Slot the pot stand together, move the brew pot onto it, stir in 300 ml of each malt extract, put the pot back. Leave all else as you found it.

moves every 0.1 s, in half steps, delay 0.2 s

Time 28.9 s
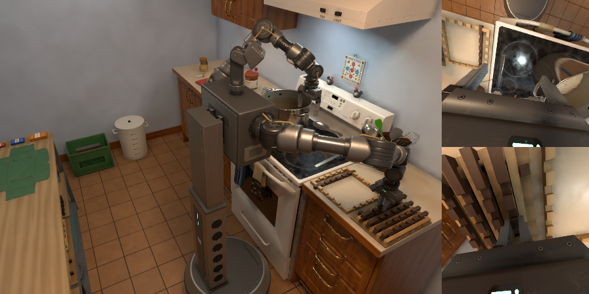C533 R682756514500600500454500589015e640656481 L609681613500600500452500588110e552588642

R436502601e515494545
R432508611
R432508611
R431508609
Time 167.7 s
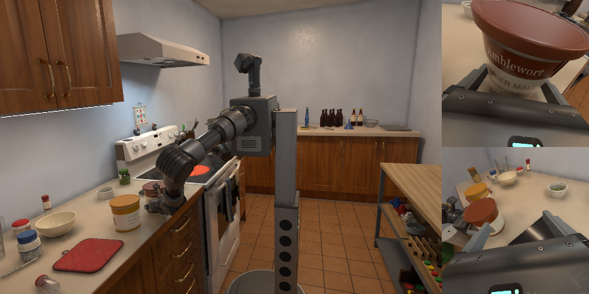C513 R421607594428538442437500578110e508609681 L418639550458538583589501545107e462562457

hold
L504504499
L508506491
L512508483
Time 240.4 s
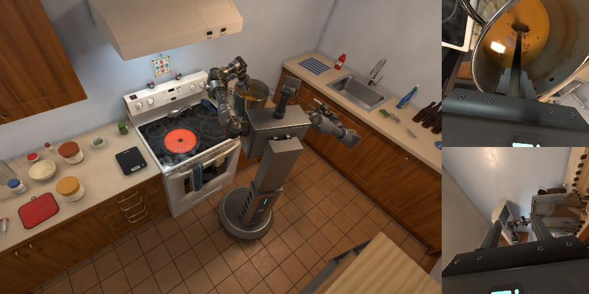C551 R708781612422468554478595524060e750777508 L572773621537592511556469577021e507710566

L539484435472504481500
L561494458482508469500
L573508495497510463500
L571518528512510466500
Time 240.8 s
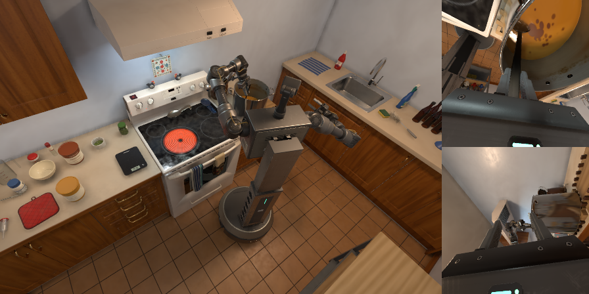C551 R708781612422468554478595524060e750777508 L575770608541591492556482581021e507705564

L555522559525506478500
L533522577534502492500
L498516581534496504500
L462510570529490515500
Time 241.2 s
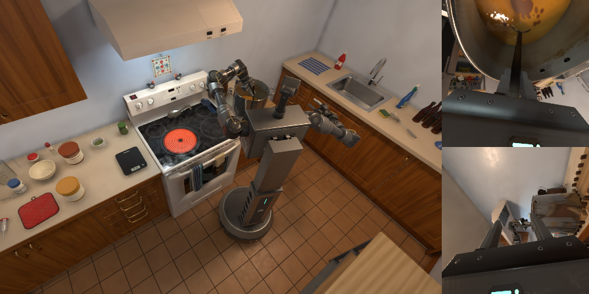C551 R707781612422468554478595524060e750777508 L587774615557582497556464575021e506716568

L431498540517486526500
L417490506505486531500
L425482466489488528500
L444476437477490522500e503448484
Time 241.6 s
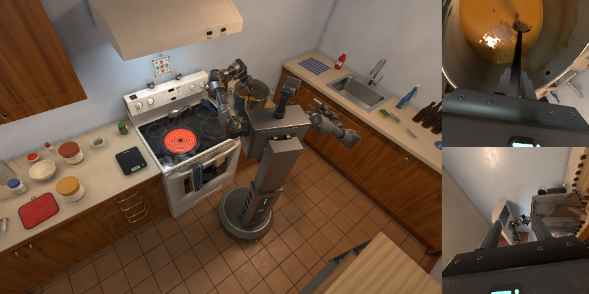C551 R708781612422468554478595524060e750777508 L579775626545588515556459572021e508714568

L478474422470496510500e502458486
L509478421468500496500e500478492
L541486435470504480500e494506500
L561496458480508469500
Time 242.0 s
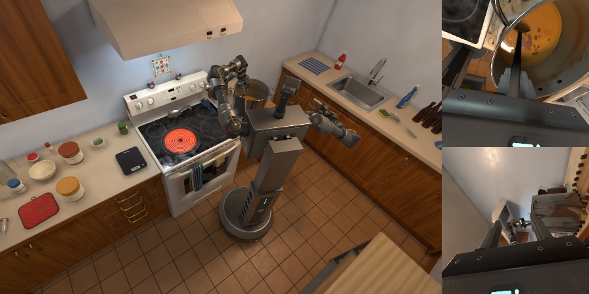C551 R708781612422468554478595524060e750777508 L570771616533594504556477579021e507704564

L571508493496510465500
L571516526512510468500
L552520556525506478500
L526518571531502493500
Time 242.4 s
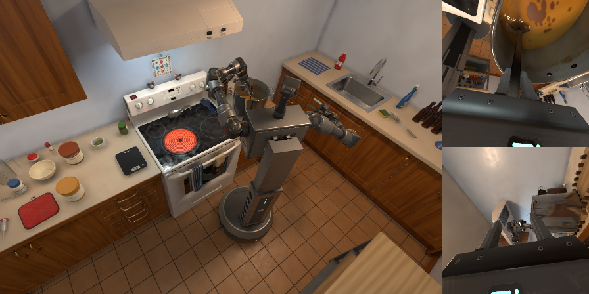C551 R707781612422468554478595524060e750777508 L582771608551585490556475579021e505709566

L495512565528498504500
L475504547520494510500
L469500526512492510500
L476498511506496508500
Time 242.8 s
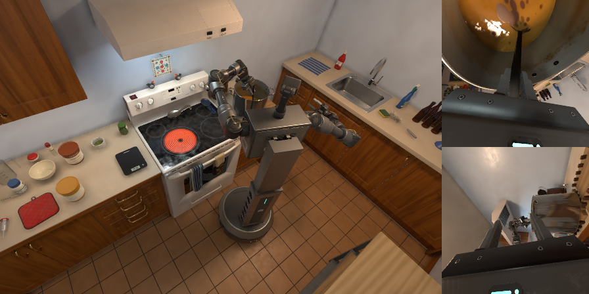C551 R708781612422468554478595524060e750777508 L586775621554584505556459572021e507715568

L486498504503498505500
hold
hold
hold
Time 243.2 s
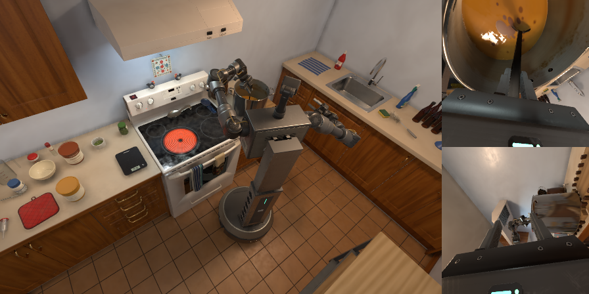C551 R707781612422468554478595524060e750777508 L582774623550586510556459572021e507713567

hold
L491500503501498502500
L483500507505498506500
L469498505505494512500
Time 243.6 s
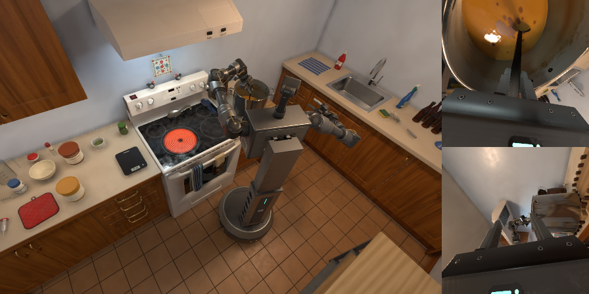C551 R708781612422468554478595524060e750777508 L582775623550586510556459573021e507713567

L457494497501492517500
L447486473491492522500
L449480449481492521500
L475478430472496510500
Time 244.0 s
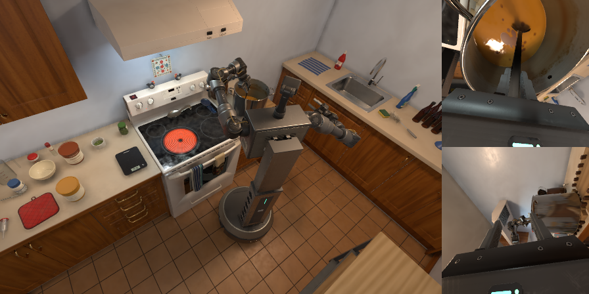C551 R708781612422468554478595524060e750777508 L575774624540591513556464575021e507710566

L507480423468500496500
L540486437470504480500
L560496460480508469500
L573508495497510463500e488548513
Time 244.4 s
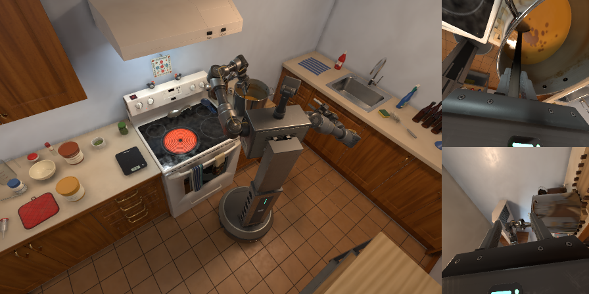C551 R708781612422468554478595524060e750777508 L572770610536593496556482581021e507704564

L573518527512510466500
L558522557526506477500
L533522577535502490500
L496516580534496506500
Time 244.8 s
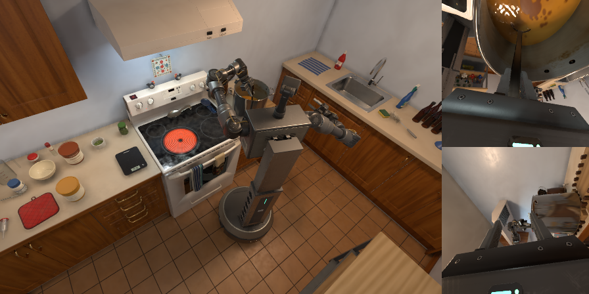C551 R707781612422468554478595524060e750777508 L586772610556583492556470577021e505713567

L462510570528490517500
L433498542517486526500
L419490506505486531500
L425482466489488528500
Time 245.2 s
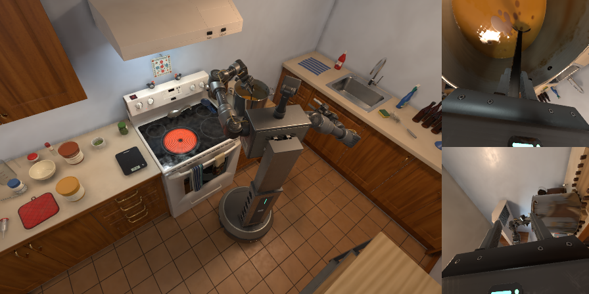C551 R708781612422468554478595524060e750777508 L585776624553584510555457571021e508715568

L444478437477492522500
L478476420468496509500
L510478419468500496500
L541486435472504481500
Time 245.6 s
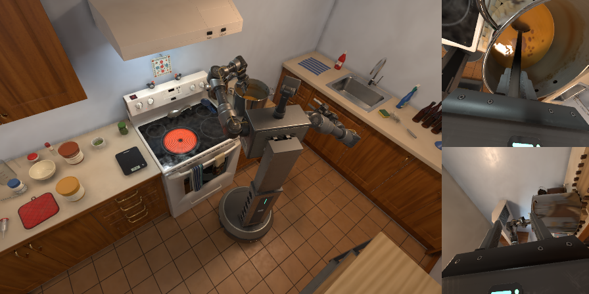C551 R707781612422468554478595524060e750777508 L570772618533594506556475579021e507706565

L561496458480508469500
L573508493497510463500e491550514
L571516526512510466500e498550514
L557522559526508477500
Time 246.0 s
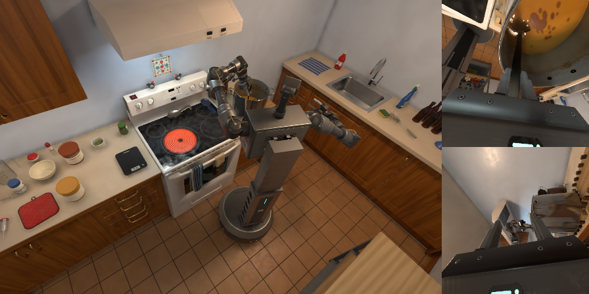C551 R708781612422468554478595524060e750777508 L577770607543590490556482581021e506708565

L533522577533502489500
L496516580534496506500
L462510570528490517500
L433500540517486526500
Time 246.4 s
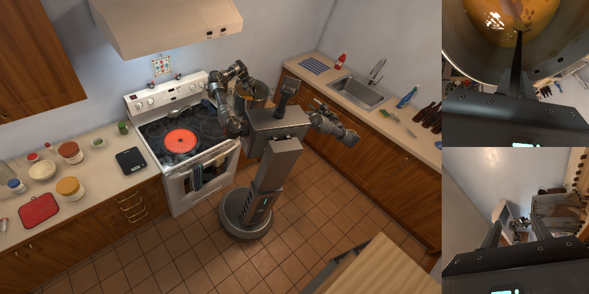C551 R708781612422468554478595524060e750777508 L588775619557582502555459573021e507716568

L419492505505486531500
L425482466489488528500
L444476437477490522500
L478476422470496510500
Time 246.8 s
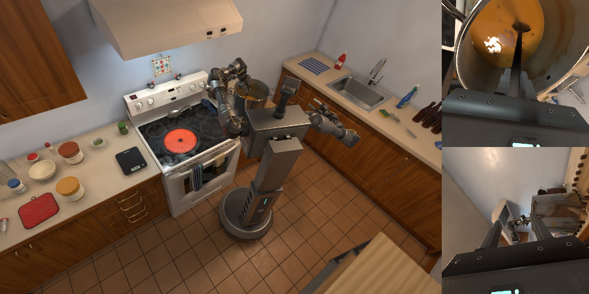C551 R707781612422468554478595524060e750777508 L575775625540591514557463574021e508711567

L508478421468500496500e497472489
L539486435470504480500e491494495
L561494458480508469500e486524504
L573508493497510463500
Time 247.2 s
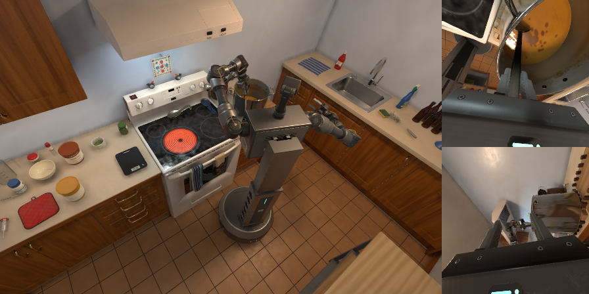C551 R708781612422468554478595524060e750777508 L572770610536593496556482581021e507704564

L573518527512510466500
L555522559525508478500
L533520577532502491500
L496516580534496504500
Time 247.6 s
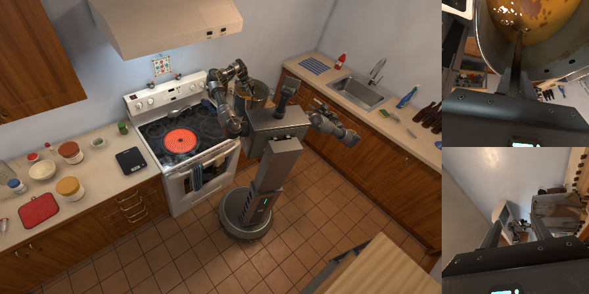C551 R707781612422468554478595524060e750777508 L586772610556583493556469577021e505712566

L462510570529490515500
L431500540517486526500
L419492506505486531500
L426482467491488529500
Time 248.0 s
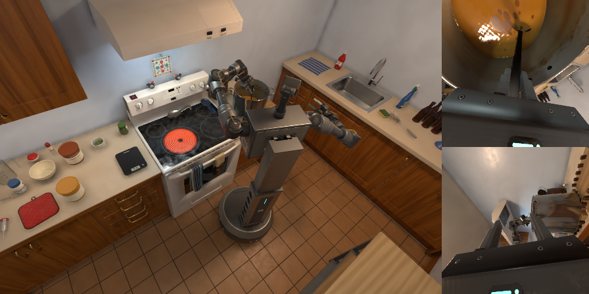C551 R708781612422468554478595524060e750777508 L583776625551585512555457571021e508714568

L444476437478492523500
L477474420468496509500
L508478419466500496500e500482494
L540486437470504480500
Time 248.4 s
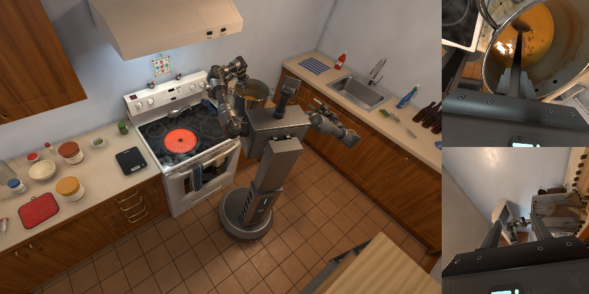C551 R708781612422468554478595524060e750777508 L570772618533594507556474578021e507705564

L562496461480506469500
L573508493496510465500
L571516526512510468500
L558522557526508477500
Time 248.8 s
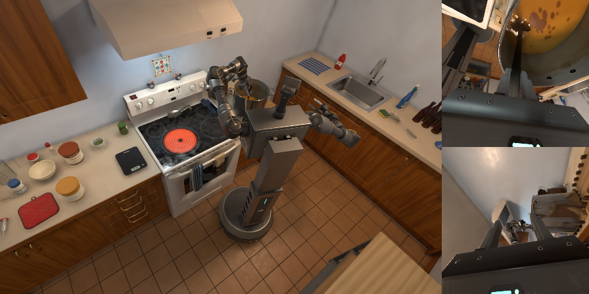C551 R708781612422468554478595524060e750777508 L579770607547588489556480581021e506706564

L533522577535502490500
L496516582534496504500
L461510572528490517500
L433500540517486526500
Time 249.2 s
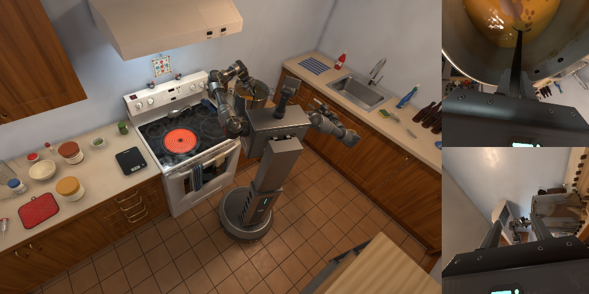C551 R708781612422468554478595524060e750777508 L588775619557582503555459573021e507715568

L419492506505486531500
L425482466489488528500
L442476436478492523500e500446481
L477474420470496510500
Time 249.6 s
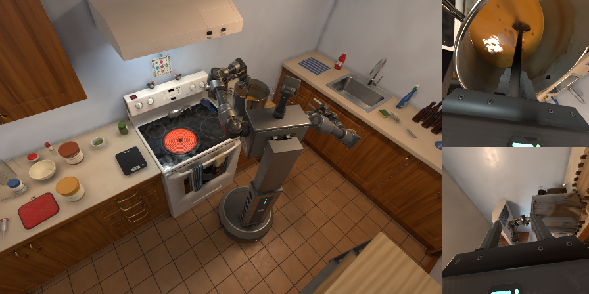C551 R708781612422468554478595524060e750777508 L575775625540590514556463574021e508710567

L508478419466500496500
L541486435470504480500
L560496460480508471500
L573508495496510465500
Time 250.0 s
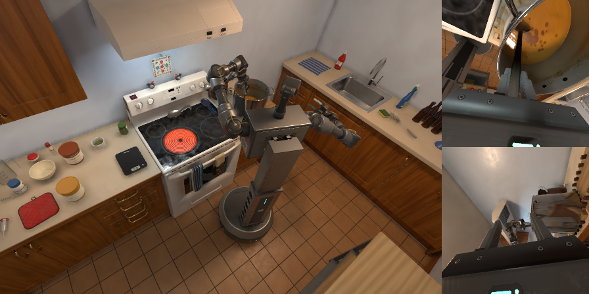C551 R708781612422468554478595524060e750777508 L572770610536593495556482581021e507703564

L571516526512510468500
L553520554525506478500
L526518571532502491500
L495512565528496504500
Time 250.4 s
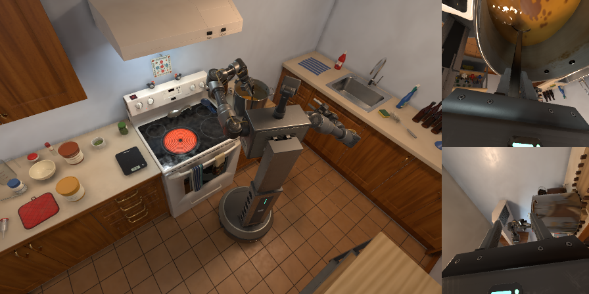C551 R707781612422468554478595524060e750777508 L585772610555583492556470577021e505712566

L475506547520494510500
L469500526511494512500
L476498511506496508500
L486496504503498505500
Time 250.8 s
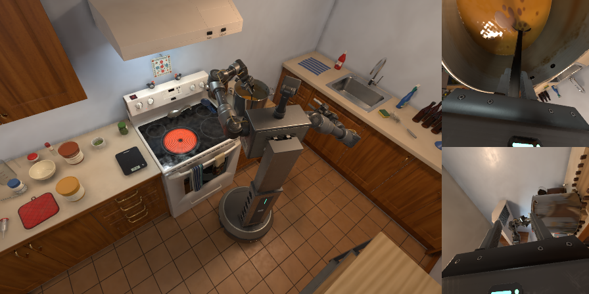C551 R708781612422468554478595524060e750777508 L584775622553585508555459572021e507714568

hold
hold
hold
hold
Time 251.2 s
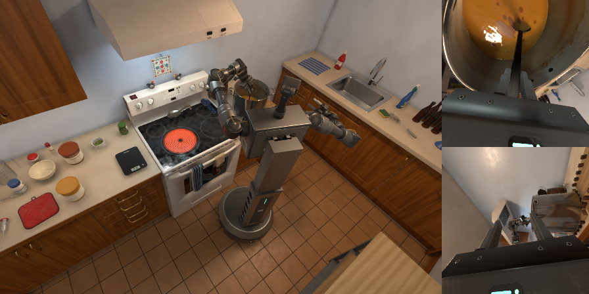C551 R708781612422468554478595524060e750777508 L582774623550586510556460572021e507712567

L493500504503498503500
L483500507505496506500
L469498505503494511500
L454494499501492517500
